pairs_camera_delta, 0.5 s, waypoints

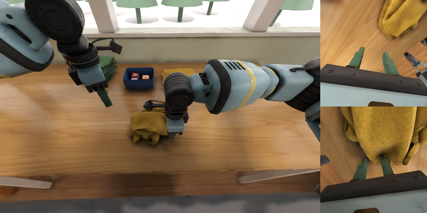R 45 96 426, 0 65 76, -1 -76 65, 34. L -180 -30 353, 0 64 77, 52 66 -55, 49. Base. Head -1 50. Camera 418, 0 -65 -76

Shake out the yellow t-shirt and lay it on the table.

R: position x=+0 y=-3 z=+1 rotation rx=+0.5 ry=-0.1 rz=-0.1 grip=-24 | L: position x=+0 y=+0 z=+0 | base forward=+0 left=+0 turn_left=+0.0
